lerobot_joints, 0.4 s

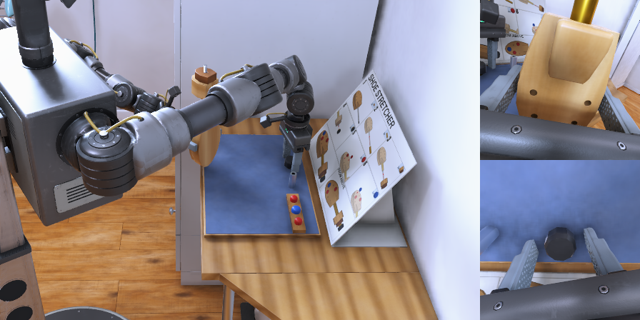R joints 94 -5 -131 41 -64 33 -20, 671 -115 34, 0 0 -100, 31 95 0, 58. L joints 48 41 -84 117 5 2 -128, 453 -5 123, 26 -96 0, -96 -26 1, 87. Torso joints 706. Base. Camera -272 -1082 1057, 49 62 -61, 81 -58 6
{"right_j1.pos": 94.0, "right_j2.pos": -5.1, "right_j3.pos": -130.6, "right_j4.pos": 40.6, "right_j5.pos": -63.8, "right_j6.pos": 32.9, "right_j7.pos": -19.8, "right_grip.pos": 52, "left_j1.pos": 47.5, "left_j2.pos": 41.2, "left_j3.pos": -84.4, "left_j4.pos": 117.1, "left_j5.pos": 5.3, "left_j6.pos": 2.2, "left_j7.pos": -127.7, "left_grip.pos": 80, "t1.pos": 706.3, "forward.pos": 0.0, "left.pos": 0.0, "turn_left.pos": 0.0}

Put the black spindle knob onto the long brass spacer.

{"right_j1.pos": 94.0, "right_j2.pos": -4.9, "right_j3.pos": -130.3, "right_j4.pos": 40.9, "right_j5.pos": -63.8, "right_j6.pos": 32.5, "right_j7.pos": -19.6, "right_grip.pos": 16, "left_j1.pos": 47.5, "left_j2.pos": 41.2, "left_j3.pos": -84.4, "left_j4.pos": 117.2, "left_j5.pos": 5.4, "left_j6.pos": 2.2, "left_j7.pos": -127.7, "left_grip.pos": 71, "t1.pos": 706.4, "forward.pos": 0.0, "left.pos": 0.0, "turn_left.pos": 0.0}
